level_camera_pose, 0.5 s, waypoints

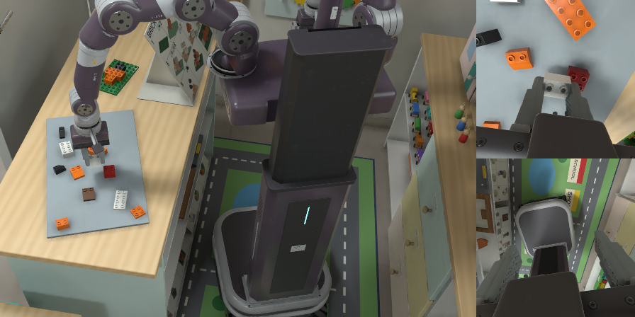R 298 1106 1478, 0 100 0, 98 0 18, 94. L -329 1208 1038, 0 100 0, 97 0 25, 30. Base. Camera 2065, 5 75 66, 100 -6 0
R574777619500600500598500518094 L418802509500600500597500525030 B500500500

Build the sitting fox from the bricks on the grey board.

R574777620 L413803558500600501600500494020
